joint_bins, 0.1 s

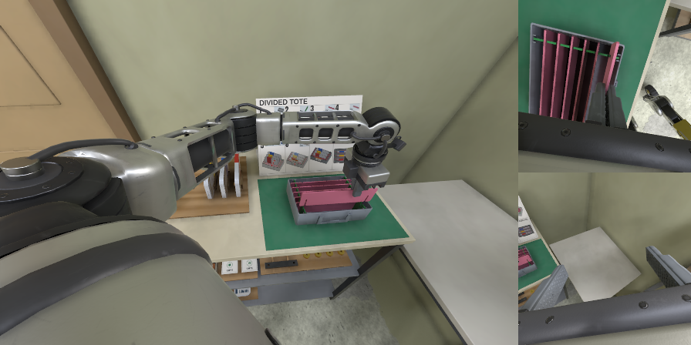R joints 19 110 36 117 -77 76 9, 376 -330 559, 87 4 -50, 27 -88 39, 110. L joints 76 22 -77 79 -106 85 12, 531 65 125, 12 -12 -99, -69 -73 0, 2. Torso joints 445. Base. Head 42 43. Camera 102 55 502, 55 49 -68, 67 -75 0

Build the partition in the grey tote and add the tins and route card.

128 128 128 128 128 128 128 255 126 128 127 127 126 125 128 0 128 128 128 128 128 128
